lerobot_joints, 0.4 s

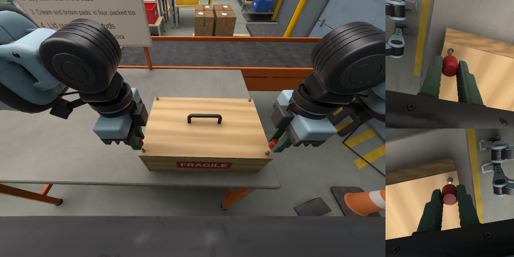R joints 123 53 -80 130 102 -99 -11, 377 -210 180, -3 0 -100, -100 1 3, 21. L joints 129 40 -87 127 102 -93 -3, 382 140 182, 0 0 -100, 100 0 0, 21. Torso joints 385. Base. Head 0 53. Camera 196 0 480, 60 0 -80, 0 -100 0
{"right_j1.pos": 123.0, "right_j2.pos": 53.1, "right_j3.pos": -80.5, "right_j4.pos": 130.2, "right_j5.pos": 102.0, "right_j6.pos": -98.6, "right_j7.pos": -11.4, "right_grip.pos": 19, "left_j1.pos": 129.2, "left_j2.pos": 40.3, "left_j3.pos": -87.1, "left_j4.pos": 126.6, "left_j5.pos": 102.4, "left_j6.pos": -92.9, "left_j7.pos": -3.2, "left_grip.pos": 19, "t1.pos": 385.4, "forward.pos": 0.0, "left.pos": 0.0, "turn_left.pos": 0.0, "pan.pos": 0.1, "tilt.pos": 53.0}

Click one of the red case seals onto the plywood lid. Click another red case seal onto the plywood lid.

{"right_j1.pos": 121.1, "right_j2.pos": 53.5, "right_j3.pos": -81.4, "right_j4.pos": 131.3, "right_j5.pos": 99.2, "right_j6.pos": -97.3, "right_j7.pos": -11.1, "right_grip.pos": 0, "left_j1.pos": 127.1, "left_j2.pos": 40.4, "left_j3.pos": -88.3, "left_j4.pos": 127.4, "left_j5.pos": 99.7, "left_j6.pos": -91.8, "left_j7.pos": -2.9, "left_grip.pos": 0, "t1.pos": 385.3, "forward.pos": 0.0, "left.pos": 0.0, "turn_left.pos": 0.0, "pan.pos": 0.0, "tilt.pos": 53.0}
